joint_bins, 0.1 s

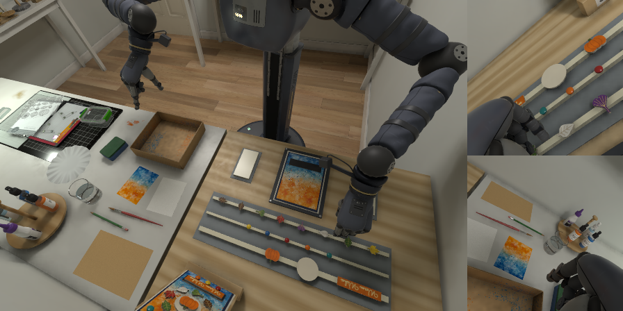R joints 78 53 -80 129 49 -86 75, 481 -167 242, 0 0 -100, 100 0 0, 65, tips 15 -8 124, 15 99 126, 6 44 74, -10 40 66, -21 39 59. L joints -20 68 2 100 47 -46 34, 441 516 49, -5 -2 -100, -96 -28 5, 25, tips 15 -19 124, 15 -75 126, 6 -44 74, -10 -40 66, -21 -39 60. Torso joints 717. Base. Camera 726 445 705, -39 -41 -83, -60 79 -11

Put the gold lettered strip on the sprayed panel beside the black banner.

128 128 128 128 128 128 128 172 128 128 128 128 128 128 128 128 128 128 128 128 128 128 128 153 124 114 106 139 130 108 65 128 128 128 128 128 128 128 128 128 128 128 128 128 128 128 128 128 128 128
